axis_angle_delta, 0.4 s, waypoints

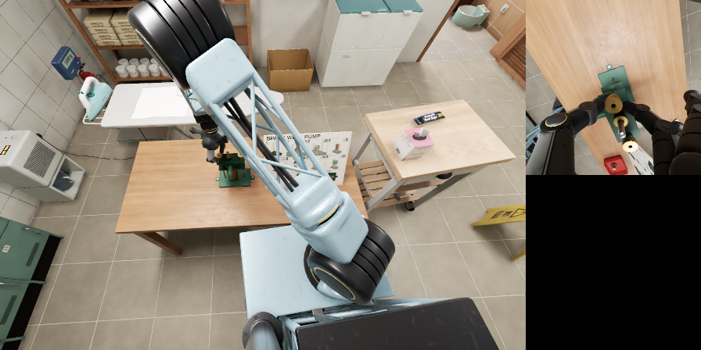R 616 308 1036, 1 0 -100, 88 -47 0, 29, tips 0 -27 175, 30 117 163, 0 25 177, -30 114 166. Base. Camera 5 194 1882, 49 -7 -87, -15 -99 0

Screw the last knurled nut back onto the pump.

position: 0.0 0.0 -0.1; rotation: -0.01 0.00 1.00 45.2; gripper: 3.3; thumb: 0.0 -0.3 0.0; index: 0.0 0.4 -0.3; middle: 0.0 0.1 0.0; ring: 0.0 0.7 -0.6
base: 0.0 0.0 0.0
